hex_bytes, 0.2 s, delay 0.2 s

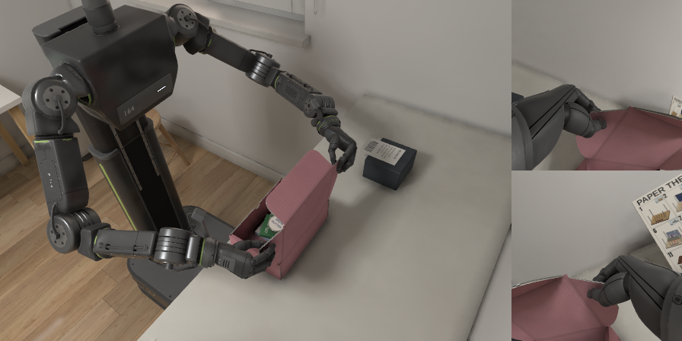R -34 683 447, 76 35 55, 58 0 -81, 0, tips 14 33 104, 17 43 105, 5 43 105, -10 42 102, -23 42 92. L 145 683 675, -35 34 -87, -93 0 37, 0, tips 13 -32 104, 18 -41 105, 3 -42 104, -10 -42 101, -24 -42 92. Base. Camera 1665, -7 71 70, 100 9 0

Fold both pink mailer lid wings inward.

8067E980B68A808886FE480080080080080080080080080080080080080080080080882880498F7FE76FFFF800800800800800800800800800800800800800800800800800800
